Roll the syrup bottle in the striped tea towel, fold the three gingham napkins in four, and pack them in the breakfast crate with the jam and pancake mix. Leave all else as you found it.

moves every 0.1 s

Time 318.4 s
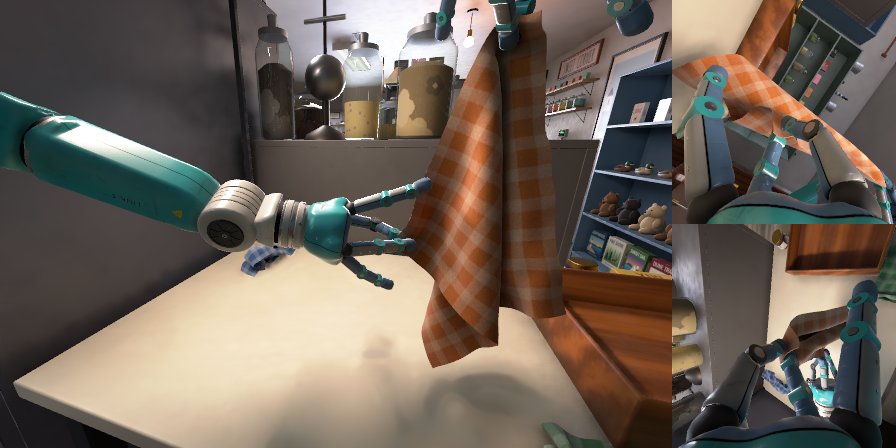C517 R544474321536577553428558463000t500494625i585500618m500502626r424500622e590436263 L525531328598519502503474597000t500505624i575500622m500496627r420500620e410488311 E517517

R499502495497492499500 L480491498503497511500
R499502495497492499500 L481490499503496512500
R499502496497492499500 L481489499503496512500
R499502496497492499500 L482489499503496512500
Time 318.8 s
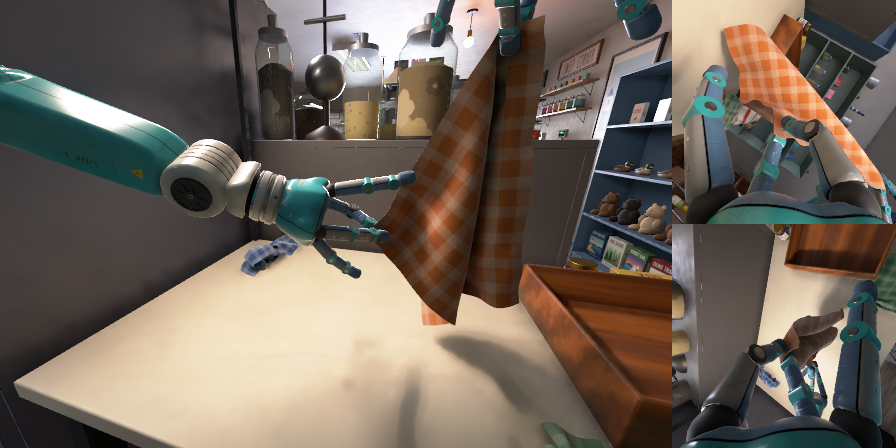C517 R543476320531579553434558452000t500494625i585500618m500502626r424500622e593437262 L516527329593536509502470595000t500505624i575500622m500496627r420500620e402480309 E517517

R499503495497492499500 L482489498503496512500
R499504495497492499500 L482489498502497511500
R499504495497492498500 L483489498502497511500
R499504495497492498500 L484488498503496512500e493473494
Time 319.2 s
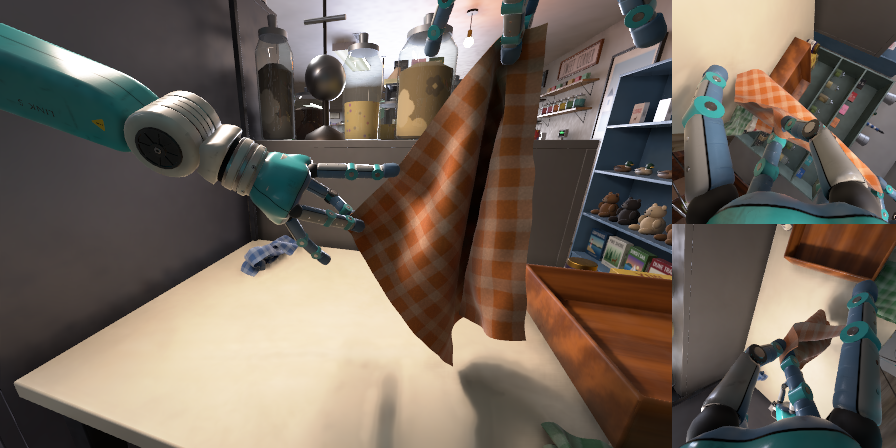C517 R543478318526581553441557442000t500494625i585500618m500502626r424500622e595438262 L509524329585551515502467594000t500505624i575500622m500496627r420500620e397469307 E517517

R498504495497492499500 L484488498503496512500
R498505494497493499500 L484487498503498512500
R499505494496493499500 L484487497503499513500
R499506494496493499500 L485486497504499514500
